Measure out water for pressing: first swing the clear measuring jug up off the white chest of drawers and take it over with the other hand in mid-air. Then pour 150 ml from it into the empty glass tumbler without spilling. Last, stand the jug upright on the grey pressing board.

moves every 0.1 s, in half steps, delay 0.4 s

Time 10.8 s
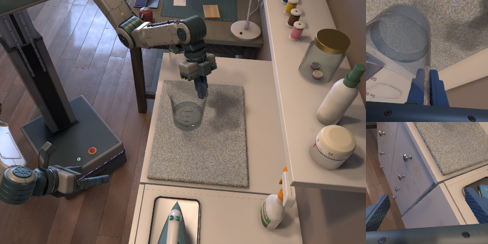C553 R442701356560564549580461454110e352676399 L521684416521590462582505558007e456680494

R520490522538524497500 L420500412498542501500
R519490520537524495500 L423502413499540503500
R519490520535522496500 L426502416499538503500
R517490519531520496500 L433502426500534504500
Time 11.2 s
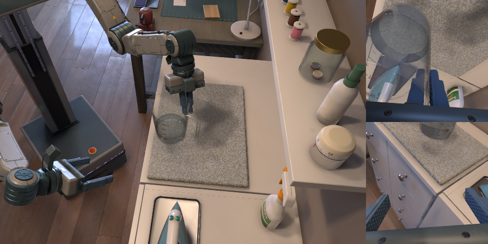C553 R446700359567552552571473435110e352679401 L508685400511590457594505534007e449678484

R515492515526518496500 L442500438500530504500
R509494511520514496500 L456498456500522504500
R506492508514510497500 L470496469501516502500
L481496486
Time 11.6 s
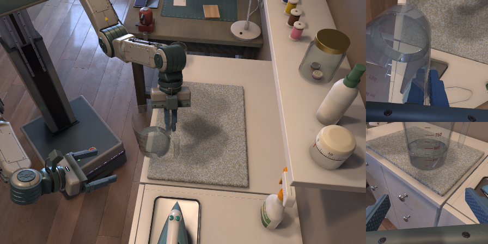C553 R450699362576539552560489421110e351682404 L495687384500590456599505510007e443673474

R500496504504502498500 L491494495501504502500
hold
hold
hold
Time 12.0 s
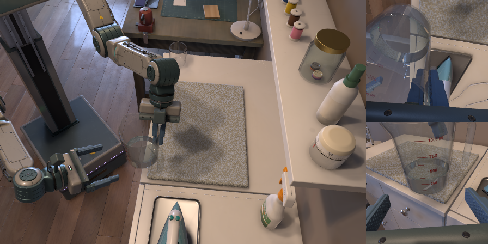C553 R453698364581531550553499415110e350685407 L487688374492590457600506495007e441667467

hold
hold
L498494505501500502500
R496492506 L499494507
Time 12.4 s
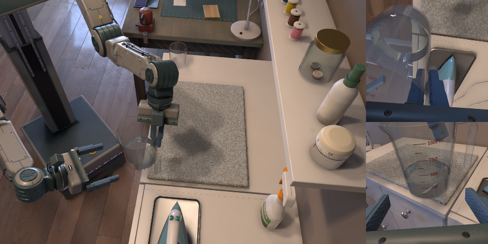C553 R453698364582530550552500415110e349685407 L486688373491590457600507493007e441666467

hold
hold
hold
hold
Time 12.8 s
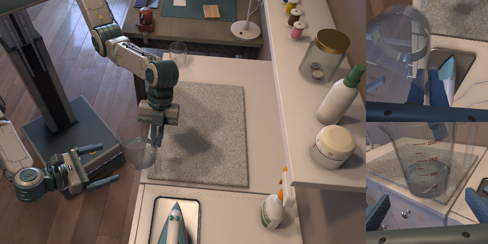C553 R453698364582530550552500415110e349685407 L487688373491590458600507494007e441666467

R506500508
R517506515
R534514525
R548520532500502500500
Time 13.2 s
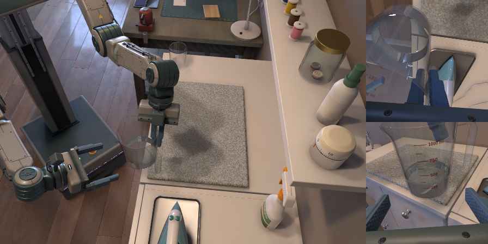C553 R453697365582530550552500415110e349685407 L487688373491590458600507494007e441666467

R558524541
R562528541501502502500
R561520542
R557512537500502500500
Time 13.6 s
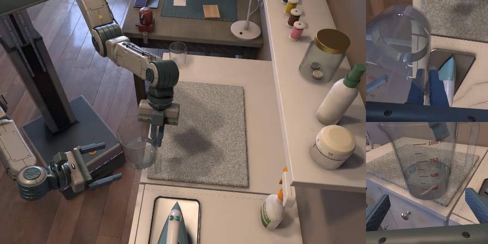C553 R455699366582530550552500415110e351685408 L487688373491590458600507494007e441666467

R549508534
R543506530
R537502526
R528500521
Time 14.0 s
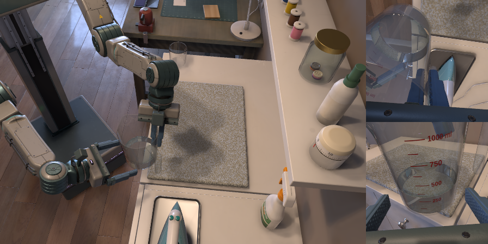C553 R466704373582530549551501414110e358683412 L487688373491590458600507494007e441666467

R517498515
hold
R500496504
R497496503500500500460
